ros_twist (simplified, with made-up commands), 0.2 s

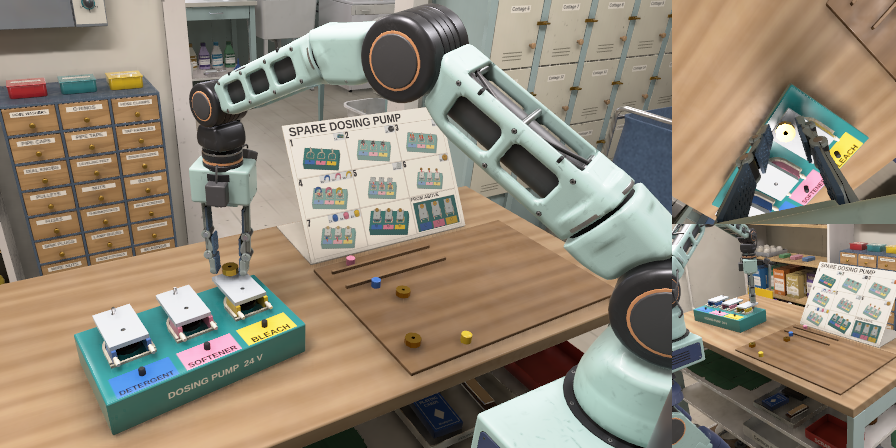R 604 276 122, 0 1 -100, -55 -84 0, 38. Base. Camera -208 512 635, 78 -42 -46, -47 -88 3

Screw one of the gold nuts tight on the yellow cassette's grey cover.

twist: {linear: {x: 0.000, y: 0.003, z: 0.001}, angular: {x: 0.00, y: -0.01, z: 2.10}}
gripper: {position: 0.038}
cmd_vel: {linear: {x: 0.000, y: 0.000}, angular: {z: 0.00}}
